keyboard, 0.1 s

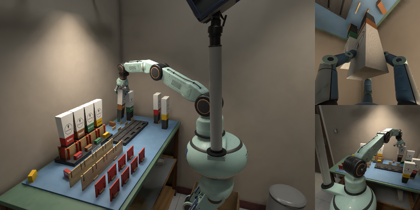R -290 400 1669, -20 86 47, -93 -31 17, 45, tips 0 -38 147, 22 14 144, -24 15 144. Base. Camera 693, 0 29 96, 100 -1 0

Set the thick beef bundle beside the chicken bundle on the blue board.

> x16
